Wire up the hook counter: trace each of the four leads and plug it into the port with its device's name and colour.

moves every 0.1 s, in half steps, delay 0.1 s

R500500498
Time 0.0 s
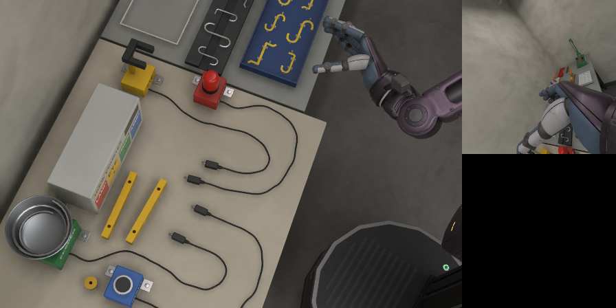C569 R556726390404514525526505596081t513490603i518589604m503590605r489590602l476588586e645690377

B502503500
B506511500
B512523500
B518534500
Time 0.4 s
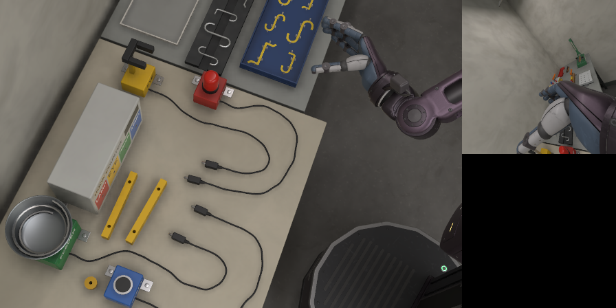C569 R554725389404513525526505596081t513490603i518589604m503590605r489590602l476588586e644690376

B523544501
B526551501
B529556501
B530558500
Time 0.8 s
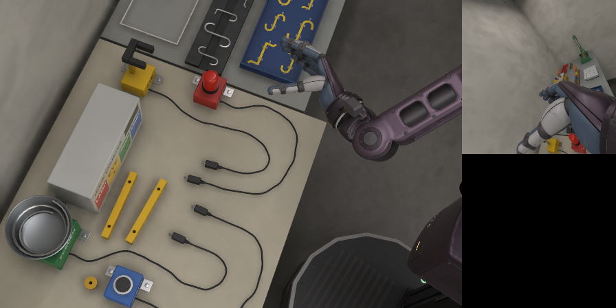C569 R534726378404514525526505597081t513490603i518589604m503590605r489590602l476588586e626690367

B530557500
B529555500
B527551501
B523544501
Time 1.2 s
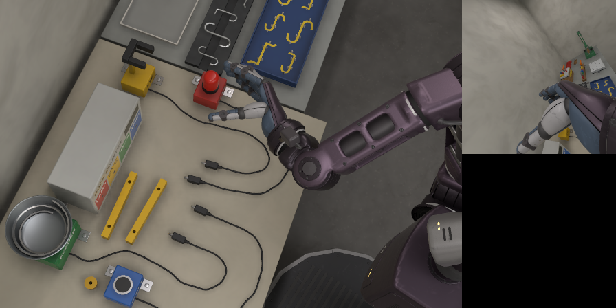C569 R510726365404514525526505596081t513490603i518589604m503590605r489590602l476588586e602690354

B518534500
B512524500
B506512500
hold
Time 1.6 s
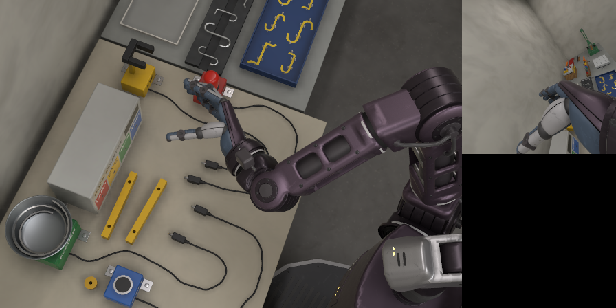C569 R495726358404514525526504597081t513490603i518589604m503590605r489590602l476588586e587690346

hold
hold
hold
hold
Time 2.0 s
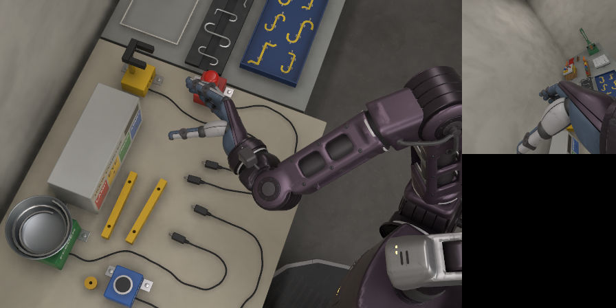C569 R497725359404514525526505597081t513490603i518589604m503590605r489590602l476588586e586690345

hold
hold
hold
E490503
E464509
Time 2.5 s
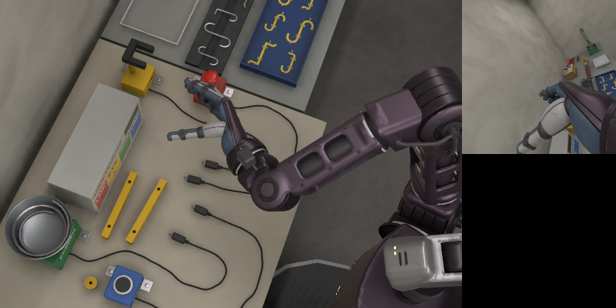C569 R496726358404514525526505597081t513490603i518589604m503590605r489590602l476588586e586690345

E430517
E401525
E385529
E391528
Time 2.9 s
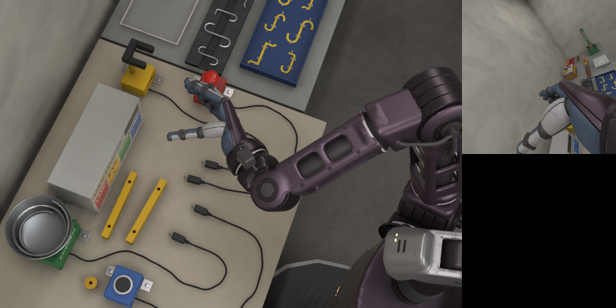C569 R496726358404514525526505597081t513490603i518589604m503590605r489590602l476588586e586690345

E416521
hold
hold
hold
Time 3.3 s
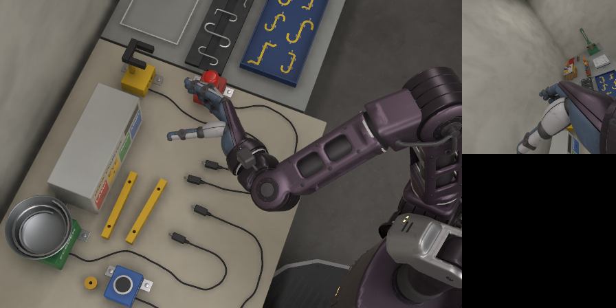C569 R496726358404514525526505597081t513490603i518589604m503590605r489590602l476588586e586690345

hold
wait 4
Ri499500500m500489500r500496501
Ri497500500m500467492r500476499l501487505
Ri496500500m501452473r501449481l504461502
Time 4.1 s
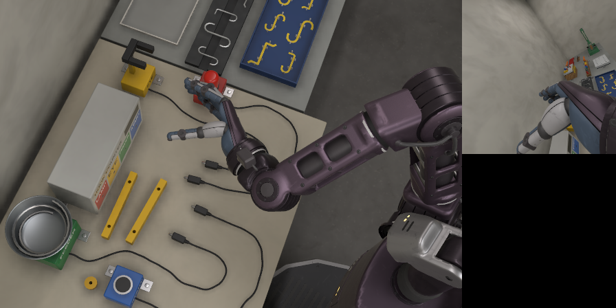C569 R496726358404514525526505597081t513490603i518589604m503587605r489589602l476588586e586690345

Ri496500500m502460461r502450459l506447481
Rm502480466r503471456l505460461
Rm501495482l503483465
hold
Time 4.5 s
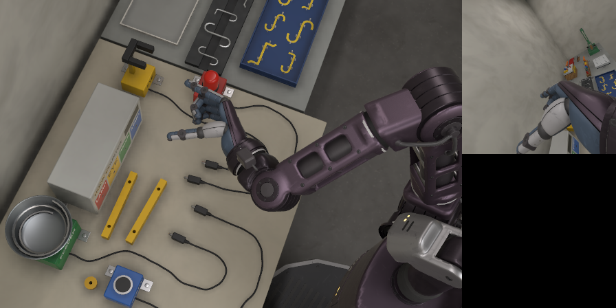C569 R496726358404514525526505597061t513490603i513588604m505537569r492534566l482534570e586690345

Rm500500498l500502495
Rr500500499l500501497
R498508497496498501500l501500498
R494522495486496501500
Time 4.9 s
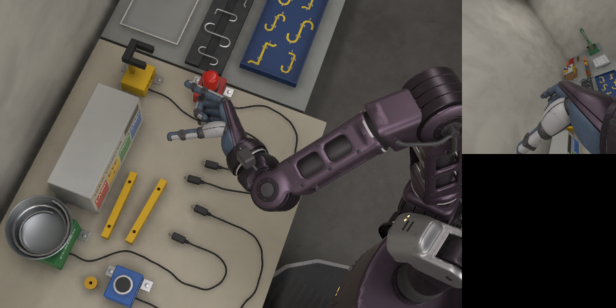C569 R496726358404514525526505597060t513489603i513588604m505537562r491534556l482533551e586690345

R488538494474494502500
R484554492462494503500e479522548
R484570489450494503500e474532565
R485582486438494504500e472542576
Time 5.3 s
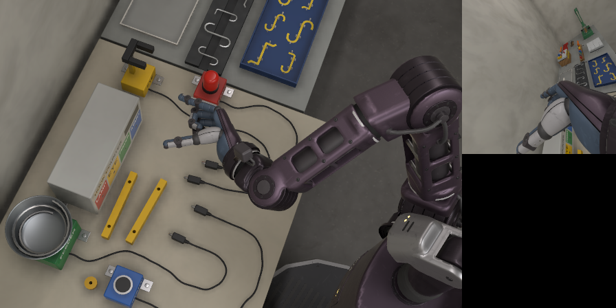C569 R494735357403516518522526594060t513489603i513588604m505537562r491534556l482533550e583693351

R487590482428496504500e470554583
R490596480419502506500e470568590
R497598480412508503500e474580595
R504598479404514502500e480594597
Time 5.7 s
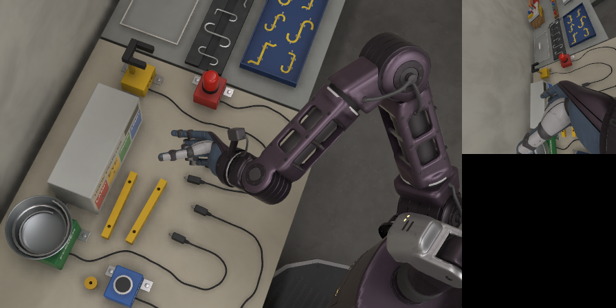C569 R491754353402519508519572567060t513489603i513588604m505537562r491534556l482533550e577704368

R508592481400520500500e491606594
R515588486399528498500e502616589
R521584492398536494500e514624582
R526576498400542493500e527626572
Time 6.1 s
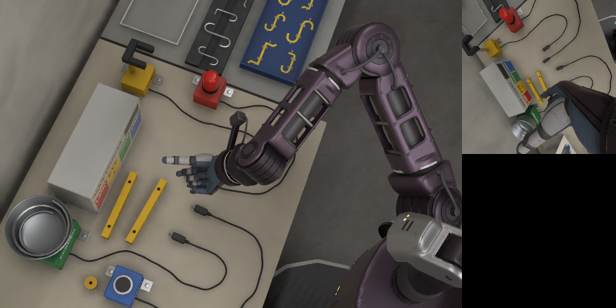C569 R494774350404525509525597498060t513489603i513588604m505537562r491534556l482532550e574725388

R529570506404546489500e538624561
R532566513409548486500e549618548
R535562516415548484500e558606537
R538558521422548483500e564594529
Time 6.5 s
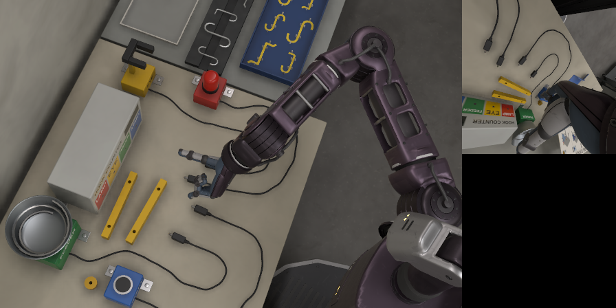C569 R500789352412543518519569430060t513489603i513588604m505537562r491534556l482533550e582751401

R539552526431548482500e566584518
R539546526440546483500e566570511
R535542524447542482500e562558506
R533536520456536485500e557544502
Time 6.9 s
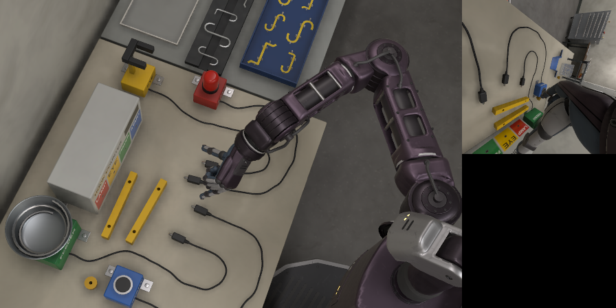C569 R509801358425563521495525403060t513489603i513588604m505537562r491534556l482532550e595769405

R529530518465530486500e550534500
R524522515473522490500e542524499
R518516511481516492500e529514498
R511508504489510496500e516508498
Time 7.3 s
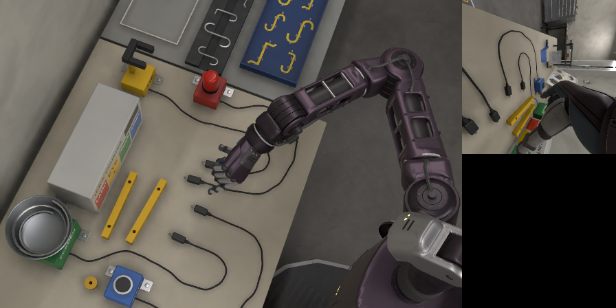C569 R515807362435574517477502403060t513489603i513588604m505537562r491534556l482532550e605776405

R503502500496504498500
hold
hold
R500500497
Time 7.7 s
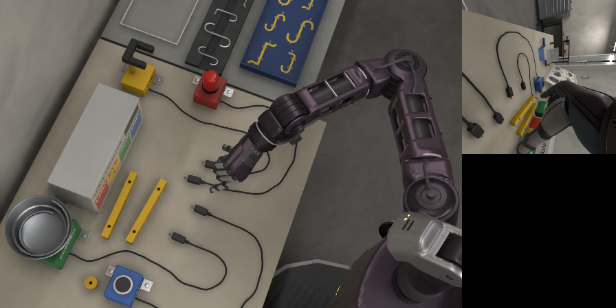C569 R516808363437576517474500404060t513489603i513588604m505537562r491534556l482532550e608777405

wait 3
R499498496
hold
R500500497
hold
hold
R488518501t500510501i500489501
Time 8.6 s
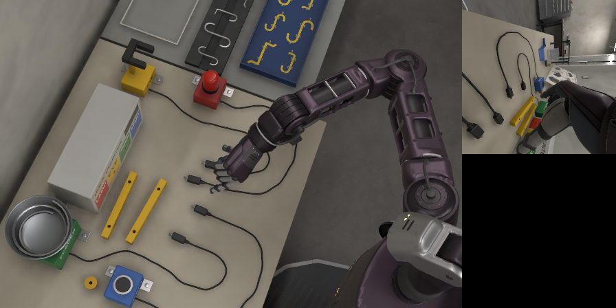C569 R516808362437576517474500404060t513489603i513588604m505537562r491534556l482532550e608777405

R475536504t500512501i500488501
R466552505t500514501i500487501
R465558506t500512500i500490500
R468558507t500512500i500489500
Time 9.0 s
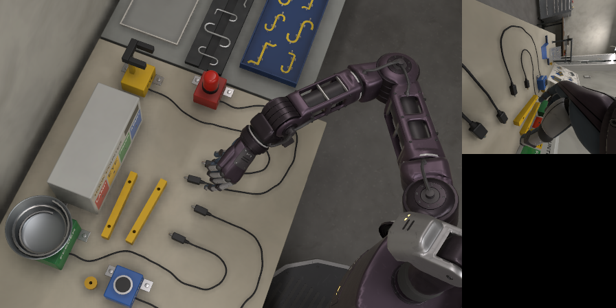C569 R512814363437576517474500403043t513501605i513576606m505537562r491534556l482532550e604781404

R475556506t500512500i500490500
R481548504t500505500i500497500
R487540502t501521496i502480496m500500498r500500498l500500498
R493532500t500502500i500497500m500499500r500500499l500500499
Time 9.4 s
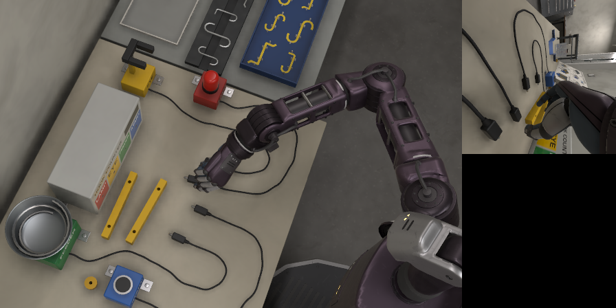C569 R506826365437576517474500403024t513514605i513564606m505537562r491534556l482532550e600787402

R496522498t500501500i500496500m500500501
R499512498i499507501m500500501r500500501l500500501
Rt500497500
Rt500499500
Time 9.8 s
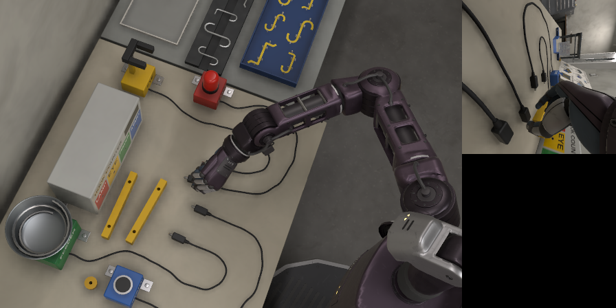C569 R505831366437576517474500403016t513519604i513558605m505536562r491533555l482533550e599789401

hold
R500498497
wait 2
R497508500t500505500i500495500
R494518499
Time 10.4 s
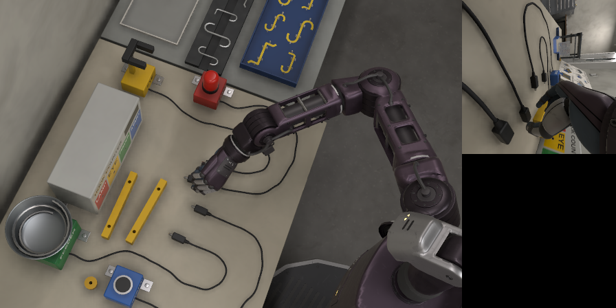C569 R505831366437576517474500404018t513518604i513561605m505537562r491533555l482533550e599789401

R494522499t500505500i500495500
R496520501t500504500i500495500
R499512498t500503500i500495500
R500506497t500503500i500495500
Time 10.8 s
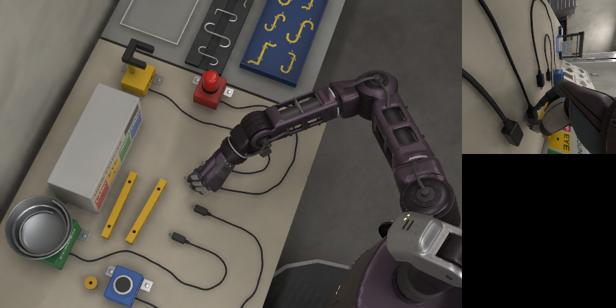C569 R504836366437576517474500404009t513524604i513554605m505537562r491533555l482533550e598791400

Rt500503500i500495500
R499500498t500504500i501495500
Rt499500500i500498500
Rt500505499i501494498m500500499r500500499l500500499
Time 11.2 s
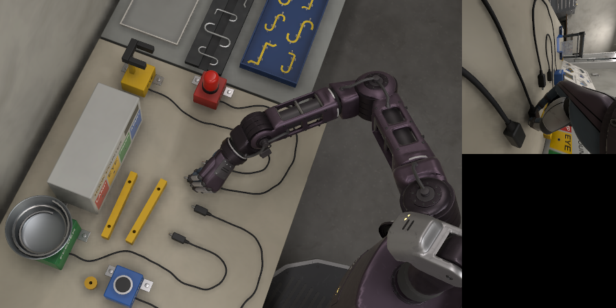C569 R504836366437576517474500404005t513526605i513551606m505537562r491533555l482533550e598792400

Rt501509497i501491496m500500497r500500497l501500498
hold
R500496497t501511497i501491497m500500497l501500498
R500478497m500500497r500500498l501500498
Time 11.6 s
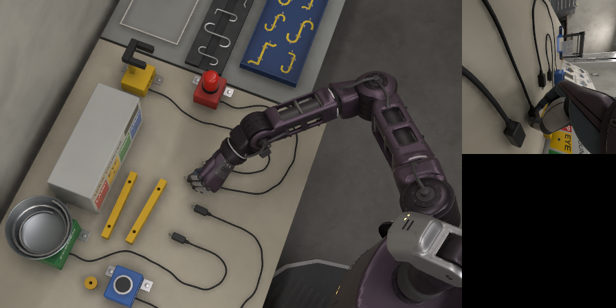C569 R504836366437576517474500404004t513526604i513549605m505537560r492533553l482533548e598792400

R498458497r500500498e497474510
R492438493t501509497m500500497r500500498l500500498
R484426489500502500500
R468418481500504500500m500500497r500500498l500500498
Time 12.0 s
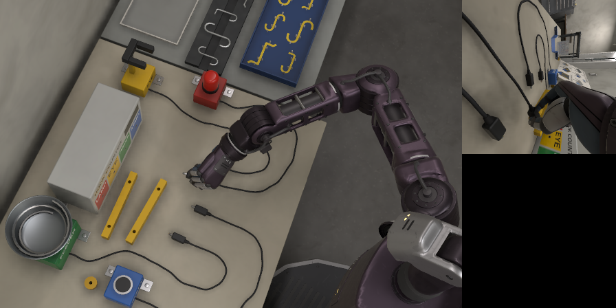C569 R503827365437576517474500404004t513527604i513550605m505537556r492533551l482533546e597788401

R451422472500506500500
R433440460500506500500
R418462454500508500500t501509498m500501498r500501498l500501499
R412484449500508500500
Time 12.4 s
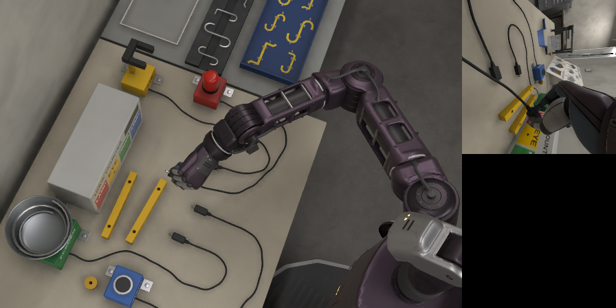C569 R492813359438576520470500405004t513527604i513550605m506537554r492533549l482533545e587783400

R410500450500506500500
R415516454501506502500e417502452
R423530460501506502500r500501499l500501499
R445544476
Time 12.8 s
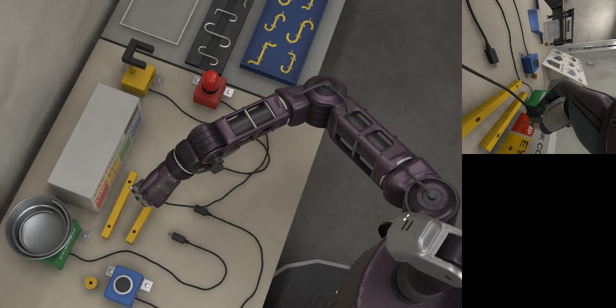C569 R473813350439576523465500406005t513526604i513549605m506538553r492534548l482534544e568783391

R463556490
R474556502
R479546506r499501500
R480530507
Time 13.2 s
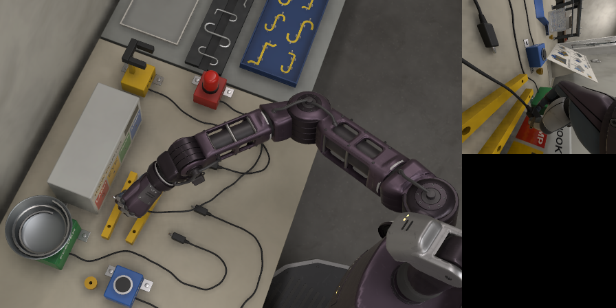C569 R465824349439576523464500407005t513526604i513549605m506538553r492535547l482535543e560788384

R482516506
R488506501
hold
hold
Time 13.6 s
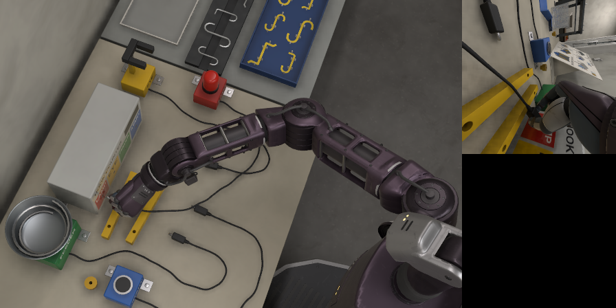C569 R462828350439576523464500407005t513526604i513549605m506538553r491536547l482535543e558789381

R502498499
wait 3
R499498498498502494500
R499496498496504488500
R498496497495504484500
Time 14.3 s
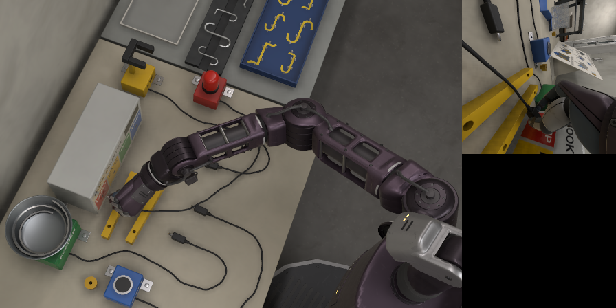C569 R462828350440577523464500407005t513526604i513549605m506538553r491536547l482535543e558789381

R499496496493504480500
R499494498493504480500
R499494498494504482500
R499496498495504484500
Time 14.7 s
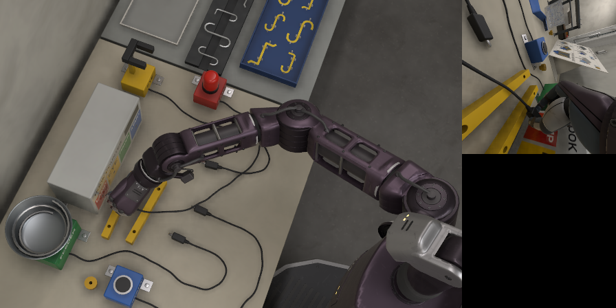C569 R462827350452585521461500408005t513526604i513549605m506538553r491536547l482535543e554786379

R499496498496502485500
R499498498497502490500
R500498497498502494500
Rt502510497
